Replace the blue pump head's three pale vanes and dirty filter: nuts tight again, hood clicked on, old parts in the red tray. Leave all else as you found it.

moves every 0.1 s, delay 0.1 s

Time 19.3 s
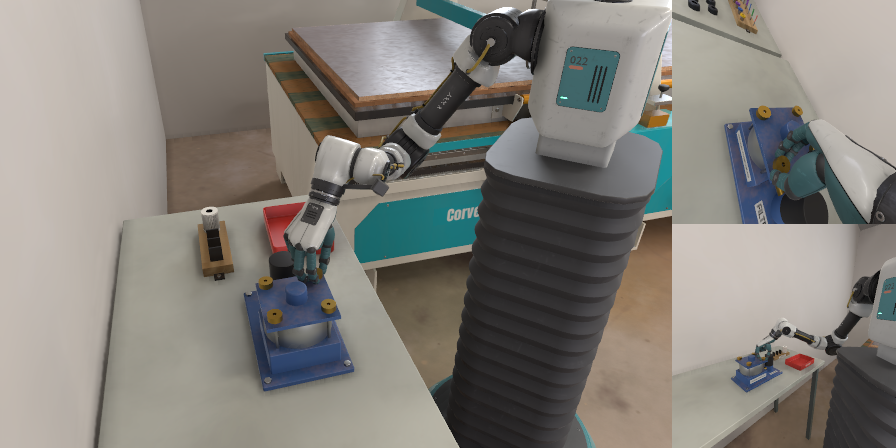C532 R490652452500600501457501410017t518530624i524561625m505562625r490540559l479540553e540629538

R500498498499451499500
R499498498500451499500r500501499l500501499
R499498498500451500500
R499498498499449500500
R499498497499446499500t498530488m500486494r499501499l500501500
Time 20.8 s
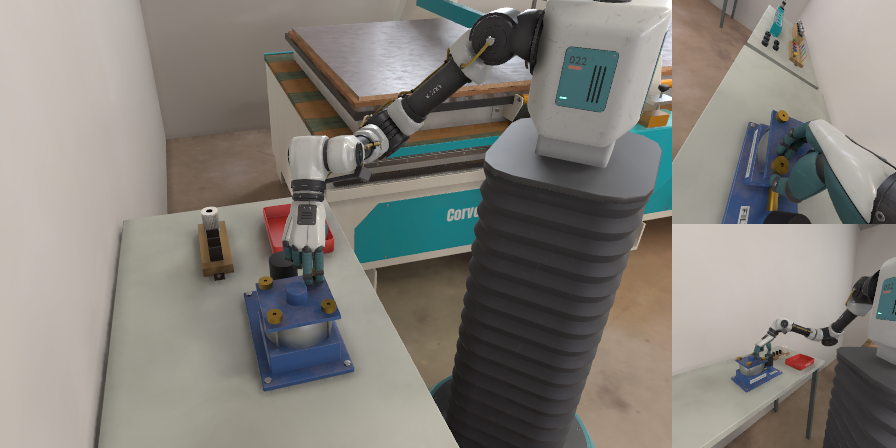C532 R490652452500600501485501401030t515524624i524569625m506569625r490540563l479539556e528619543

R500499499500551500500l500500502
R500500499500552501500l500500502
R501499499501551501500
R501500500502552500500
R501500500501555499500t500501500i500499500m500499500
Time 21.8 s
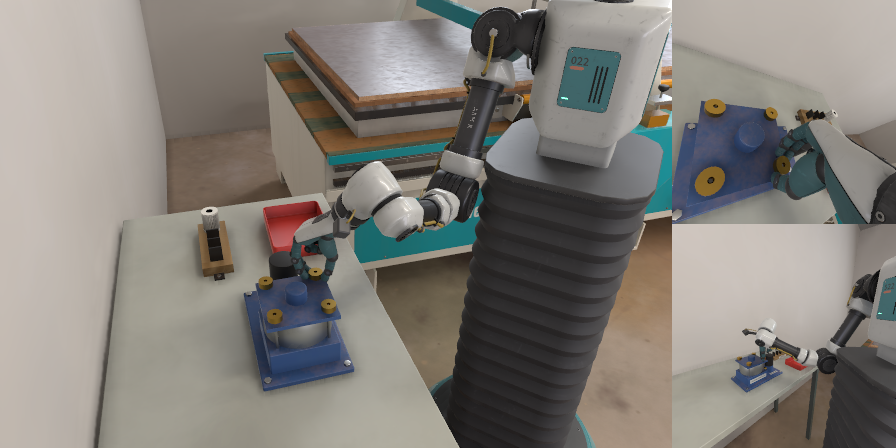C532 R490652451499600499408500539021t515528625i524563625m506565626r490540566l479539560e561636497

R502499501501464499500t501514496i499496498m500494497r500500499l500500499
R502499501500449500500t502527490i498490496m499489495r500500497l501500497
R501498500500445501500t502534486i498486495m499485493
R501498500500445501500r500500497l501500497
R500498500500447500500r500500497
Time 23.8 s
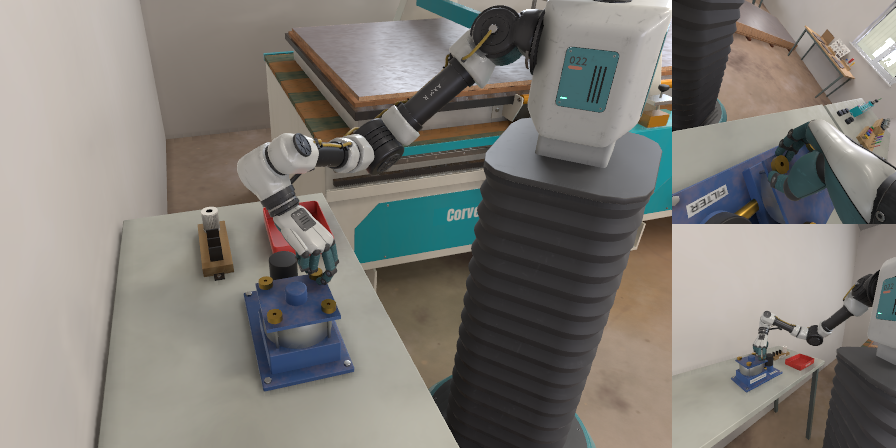C532 R490652452500600500580500439025t519526624i524565625m505567624r490540558l478541552e522617519

Rt498499499
R501498500500514500500
R501499500500535500500i500499500
R501498501500548500500
R502498502500550500500
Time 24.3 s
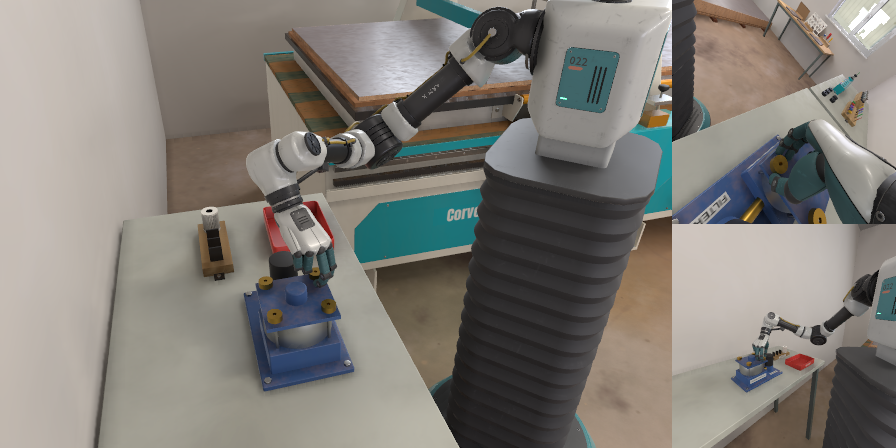C532 R489652451500600501555501417027t517524624i524566625m505567624r490540558l478541552e523617527

R502498501499549501500i500501500m500501500r500500502l500500501
R502499499499549501500t499500501i499502501m501501501r500500504l500500503
R502498498500549500500i499503501m501501501r500499504l500500504
R501499498500549500500t498500501m501501501r500500505
R501499499500551501500l501498504
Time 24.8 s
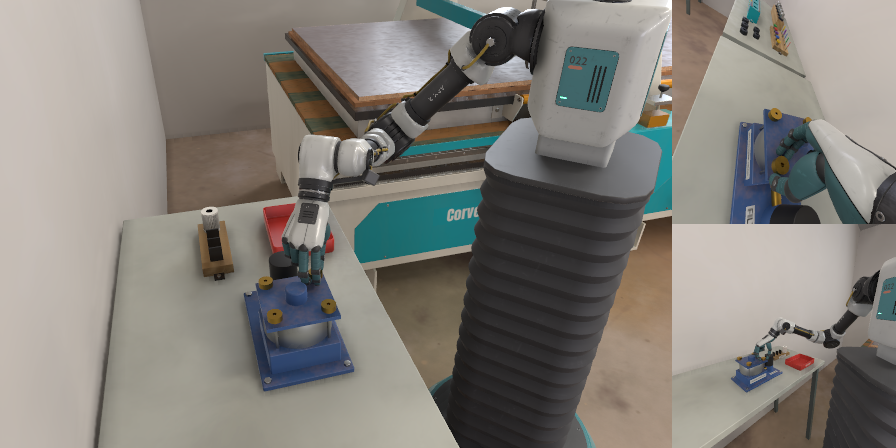C532 R490652452501600500467500405028t516524624i524568626m506568625r491540562l478541555e531622543

R501499499501551501500r500501503l501499503
R501499499501551500500l501499503
R501500499501552500500r500500501
R501500500501554500500t500503500i500498500m500498500
R502500500502555500500t500506500i500494500m500494500
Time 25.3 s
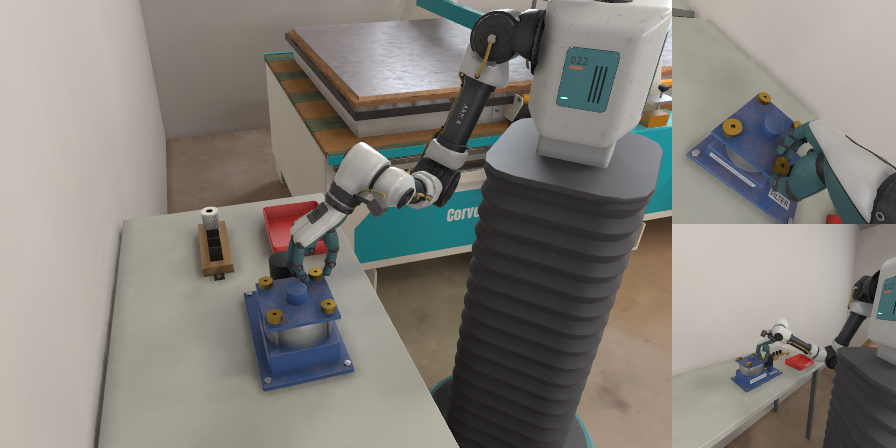C532 R490652452500600499402500482028t515525625i523568626m506568626r491540565l479539560e559639513

R502499499502556500500t500506500
R502498498501541500500t500501500i500494500m500494500
R502498499501519500500t501509498i500497499m500496498
R502499500501491499500t503521493i499492497m499489495r499500498l500500498
R502499501501464499500t504532486i498487494m499484491r499500497
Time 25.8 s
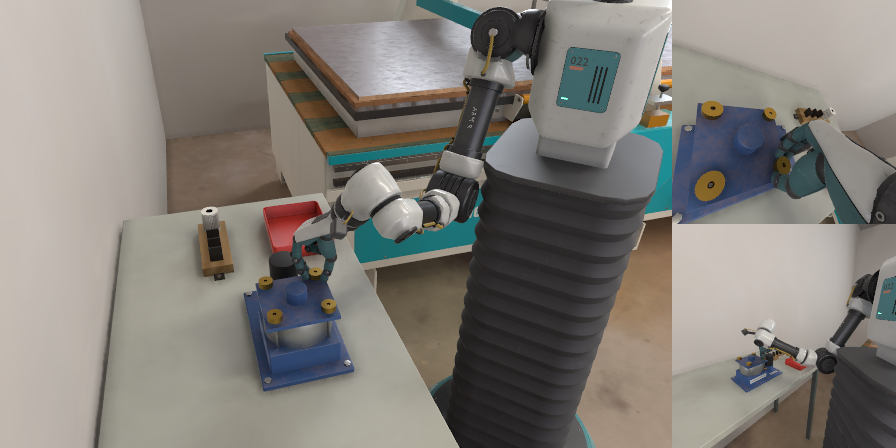C532 R489652451500600500407500538019t514529625i524561625m507565626r491540565l479539560e561636497

R502498501500449500500t504532486m499483492r500500497l501500497
R501498501500444501500t502532486i498486495m499483492r500500497
R500498500500445501500t500531487r500500497l501501498
R500497500500447500500r500500497l500500498
R500498499500448500500t498532486r500500497l500500498
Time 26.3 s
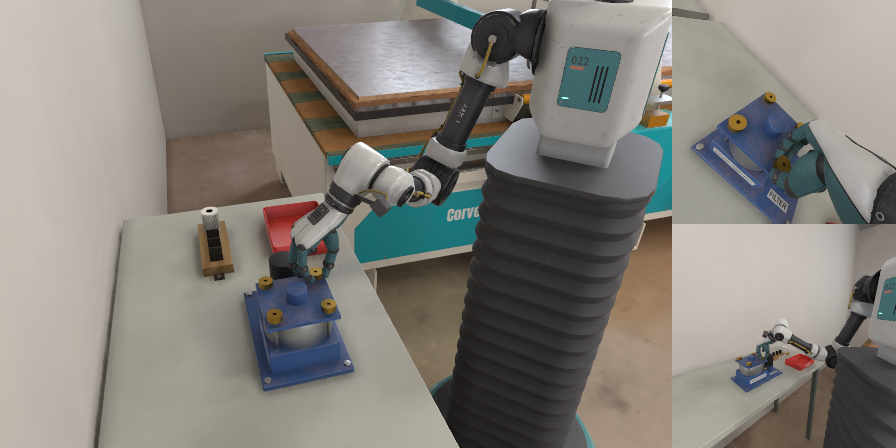C532 R490652452500600501420500440015t519531624i524560625m505563625r490540560l479540555e550636527

R500498499499448500500t498531487i497487495m500485493l500500498
R500498499499449499500t497530488i497488496m500486494r500501498l500501498
R499498499500451499500t497529488m500487494r500501498l500501498
R499498499500452500500t496528489i498489496l500501498
R499498498499451500500t496527489m500487494r500501499
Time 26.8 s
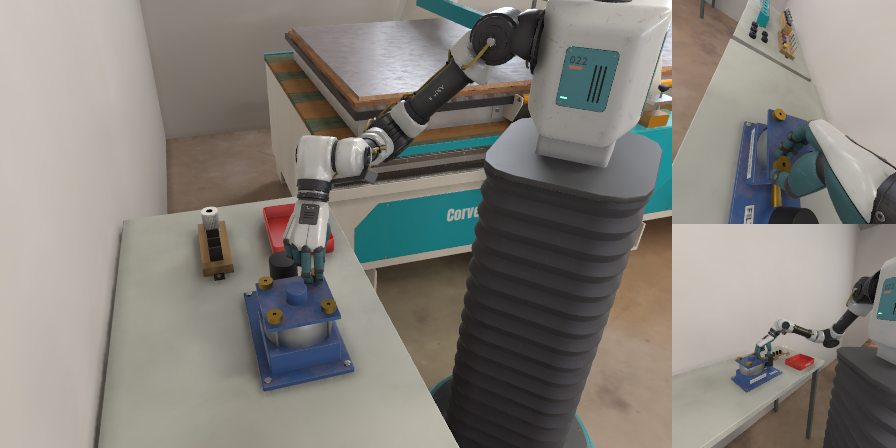C532 R490652452500600501492501400016t518531624i523560625m506563625r490541557l478541552e531621543

R498498498499451500500t495526490l500501499
R498498498499450500500i498490496m500488495r499501499
R498498498500447500500t496524491
R499498497500458499500t497512497i499495499m500494498
Rt500499500i500499500m500499500r501500501
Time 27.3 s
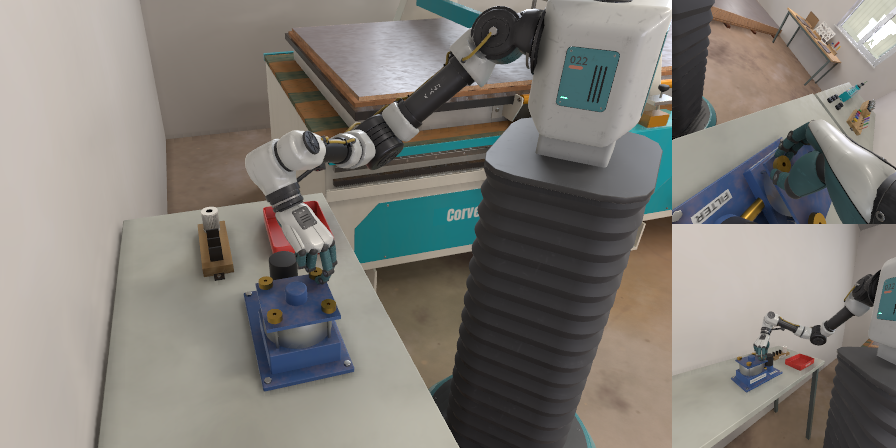C532 R490652452500600500574500433016t518531624i524561625m506563625r490542556l478542551e523617525

R500498497500510500500t500498500i500502500m500502500
R500498498500536501500t499496500i500504500m500504500
R500498499500548500500t497496500i500506500m500507500r500499502l500499501
R501498500499549500500t496497500i500506500m500504500r499499504l501497503
R502498500500549500500i500504500l501497504
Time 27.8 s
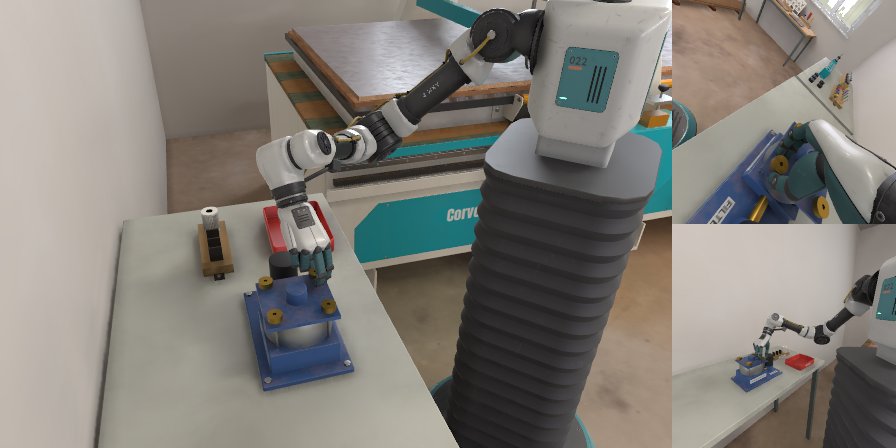C532 R489652452500600501538501408028t517525625i524567625m506569625r491541558l478541552e523617533

R502498499500548500500t499500500i500501500l501499505
R502499498500549500500r500500502l500500504
R501500499500550501500t500501500r500500502
R501500500500550501500r500500502l500500502
R500499500500551500500r500500502
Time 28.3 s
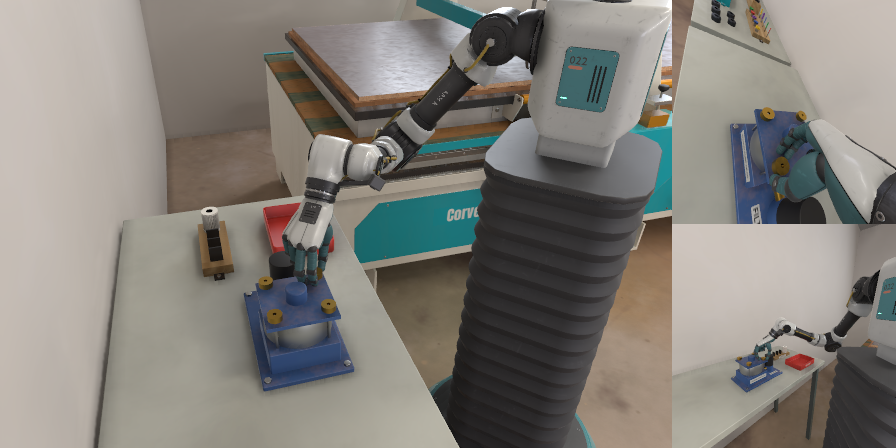C532 R490652452500600499451500413030t515524625i524569625m506569625r490541563l478539558e536626541

R500499499501552500500r500500502l501500502
R501500499502553500500r500500502
R502500499502554500500t500502500i500499500m500499500
R502500499502555500500t500506500i500495500m500495500
R502500499501556499500
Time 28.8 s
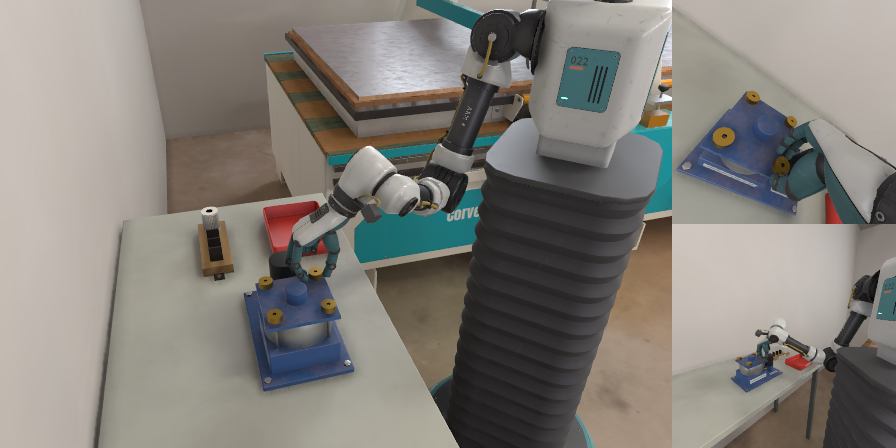C532 R490652452500600499400500493028t516526625i524568625m506568625r490541565l479539560e559639513

R502499499501542500500t500506500i500495500m500495500
R502498499502520500500t500502499i500499500m500499499
R501499500502490499500t502516495i499494498m500493497r500500499l500500498
R501499500501463499500t504527490i498489496m499488494r500500497l500500497
R501498501500449500500t503521493i498492497m500491496l501500497
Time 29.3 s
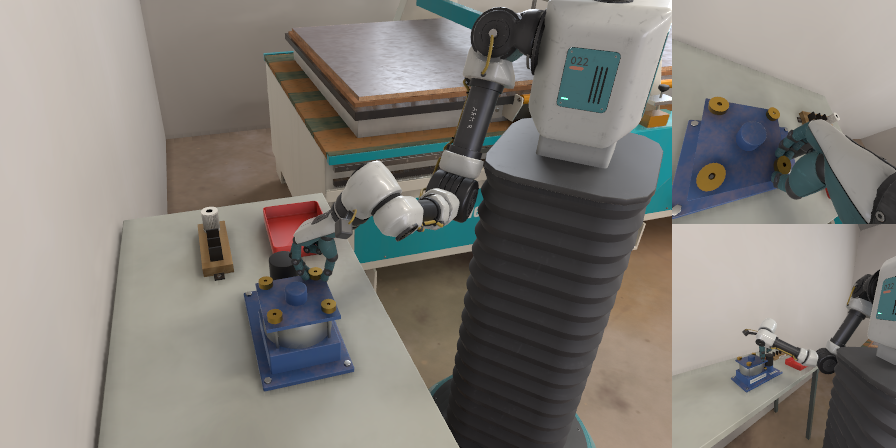C532 R490652451501600500403500525019t515529624i524562625m506565625r490541565l479539559e562636499

R501498501499444500500t502522492m500490496r500500497l501501497
R500498500500445500500t501525491i498491497m500489496r500500497
R500498499500446501500t500528489i498489496m500488495l500500498
R500497498499448500500t500532486i498486495m500486494r500500497l500500498
R500497498500448500500l500500498
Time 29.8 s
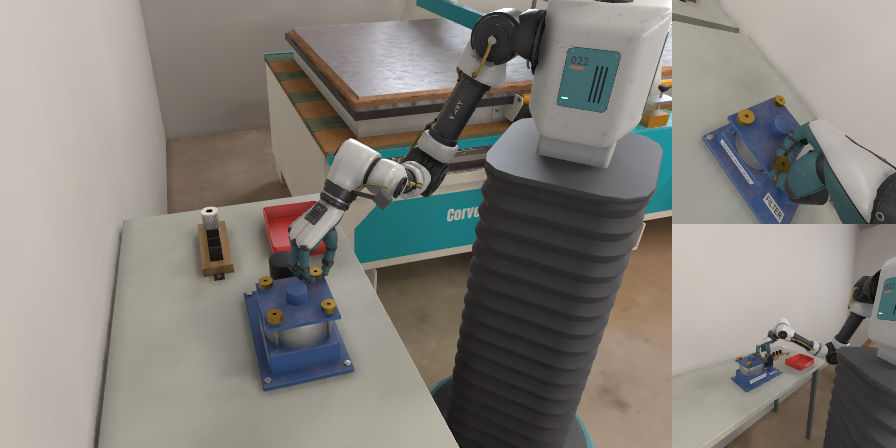C532 R490652452500600500433500426017t518530624i523562624m506563624r490541560l479540554e545633533

R500498498500449500500t499532486r500501497l500501498
R500498498499450500500l500501498
R500497498499450499500
R500497498499450499500t498532486r500501499l500501499
R500498497499451500500
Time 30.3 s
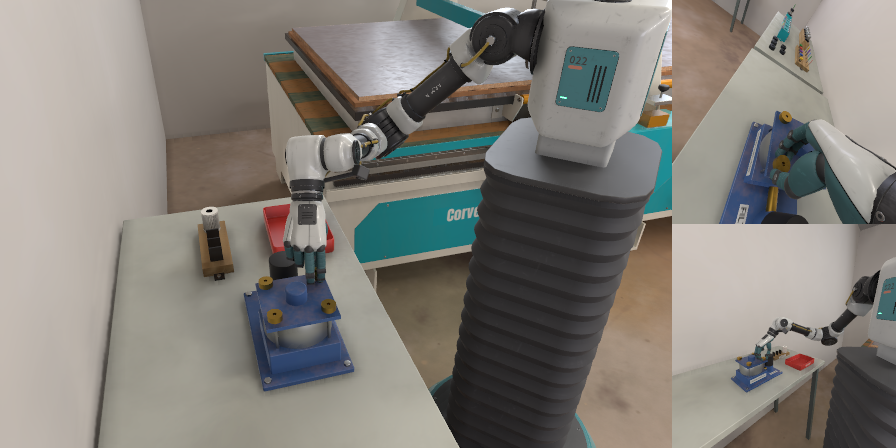C532 R490652452500600501510501400017t518531624i524562625m506563624r490541557l478541552e527619543

R500498497499449500500
R500497497500446500500t498530487i498487495m500487494
R501497497500458499500t498515495i499494498m500494497
Rt500499500i499500500m500499500
R501497497499510500500t500498500i500502500m500502500
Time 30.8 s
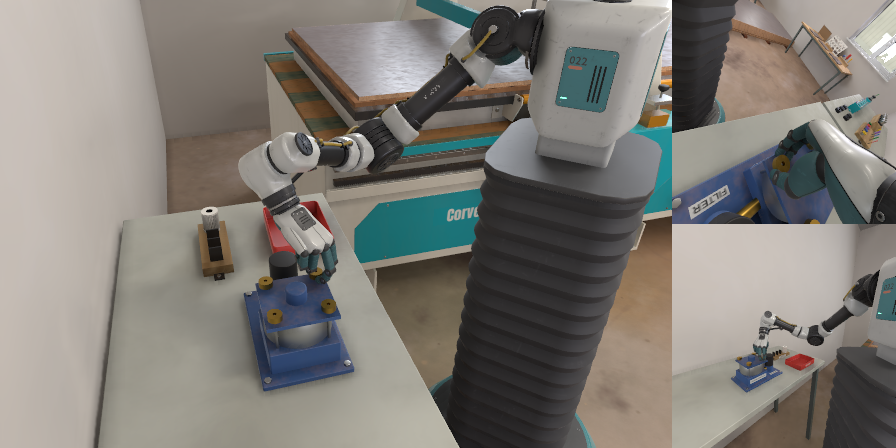C532 R490652452500600501579500439018t519530624i524562625m506563624r490542557l478541551e522617521

R501498498500535501500t499497500i500504500m500505500
R501498500500547500500t499498500i500503500m500504500
R502498501499550500500
R502498500499549500500t500500499
R502498499499548500500t499499499r500499502l500499501
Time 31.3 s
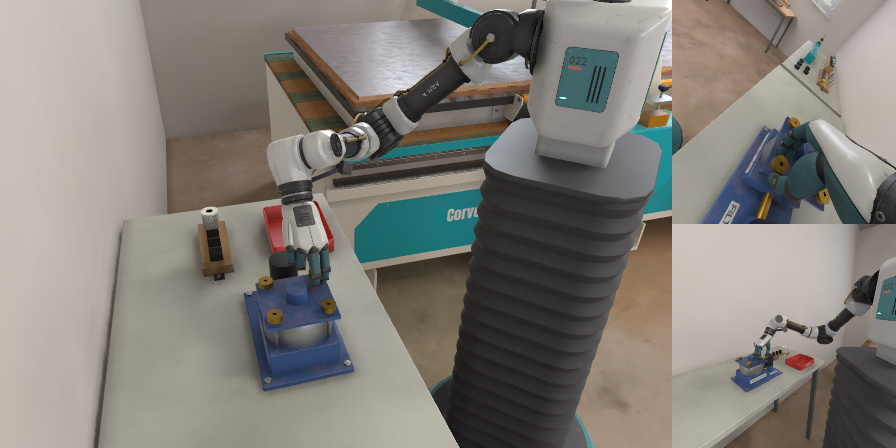C532 R490652452500600500512500401027t518525624i524567625m506567624r490542557l478541551e526617541

R502499499500548500500t498499500i500501500m500501501r500497503
R502499499500549500500r500499506l501498505
R501499499500551500500
R500500499501551500500t499501500i500501500
R501500499501551500500r500500502l500500503
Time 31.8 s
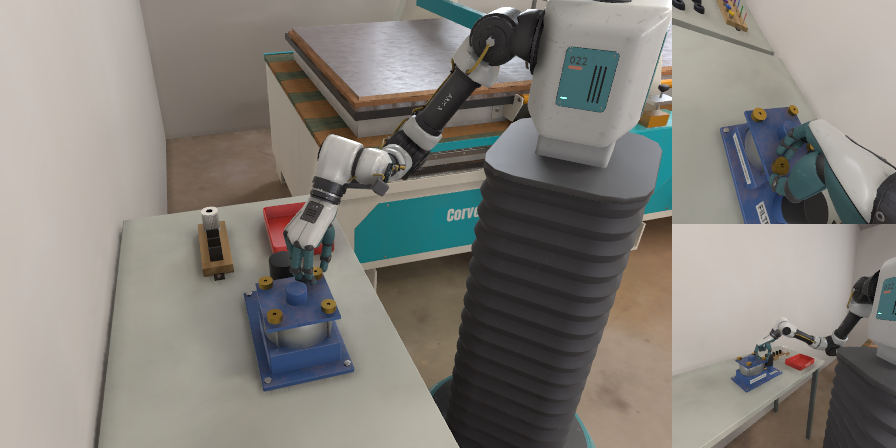C532 R490651452501600499428499430029t516524624i524568625m506568625r490541563l479539556e546634532

R501500500502553500500m500501500r500500502l500500502
R501500500502555500500t499501500m500499500r500500503l500500503
R502500499502556500500t499505500i500496500m500495500
R502499499501556500500l500500501
R502499499501541500500t500502500i500496500m500495500
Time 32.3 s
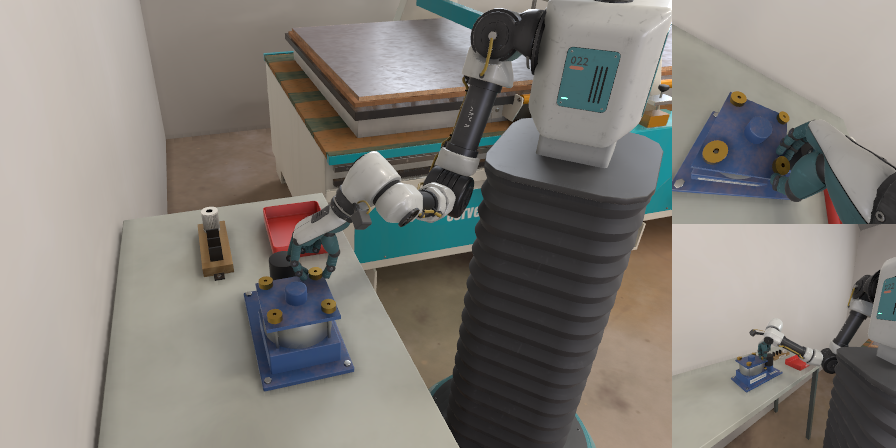C532 R490652452500600499401500514024t514527624i524566625m506566626r490541566l479539560e561638507

R502499499501519500500t501499500i500496501m500496500
R502499500501505499500m500499500
Rt501507498i499498499m500496498
Rt502521494i498493497m500490495r500500497l501500498
R502499499501485500500t503531489i498488495m499484493l501500497
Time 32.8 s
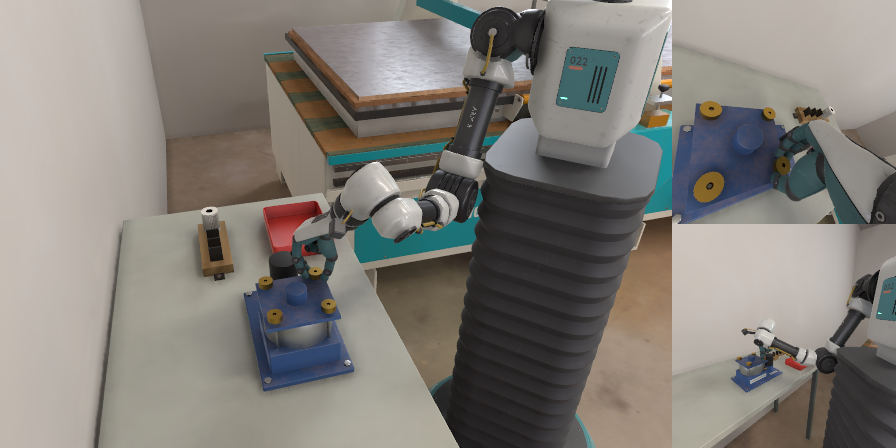C532 R489652452500600499408500540020t515528624i523562625m506564626r490541566l478539560e561636497

R502498500500463500500t502523492i499491496m499487494r500500497
R501498501500449500500t501521493r500500497l501500497
R501498501500445500500i499492497
R501498500500445500500t501524491i498490497m500486494r499500497l500500498
R500498500499447500500t501528489i498489496m500485493r499500497l500500498
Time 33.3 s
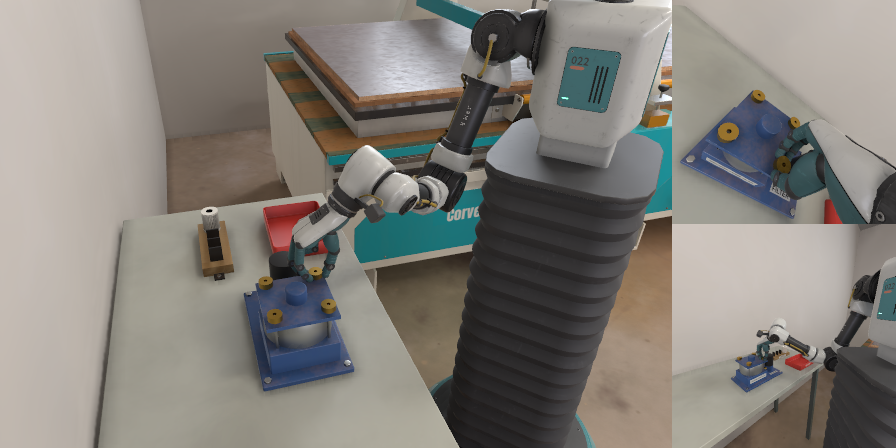C532 R490652452500600501406501465017t516530624i524561624m506563625r491541561l480539555e558639514

R500498500499449500500t501531487i498487495m499484493l500500498
R500498499499449500500t500531487r500501497l500501498
R500498499500449500500l500501498
R499498499500450500500
R499498499499452499500
